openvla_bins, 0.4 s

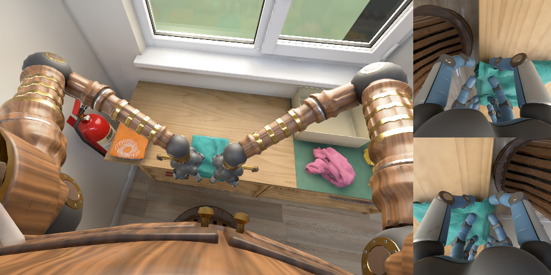R 79 169 871, -5 39 92, -79 55 -28, 51, tips 0 -36 179, 35 0 179, 0 35 179, -35 0 179. L -74 152 877, 8 43 90, -61 -69 39, 53, tips 0 36 178, 36 0 179, 0 -36 178, -35 0 179. Base. Camera 1710, 0 -47 -88

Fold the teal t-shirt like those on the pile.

128 130 131 128 128 128 67 128 128 128 128 128 128 128 128 128 128 129 128 128 129 131 128 128 128 69 128 128 128 128 128 128 128 128 128 129 128 128 128 128 128
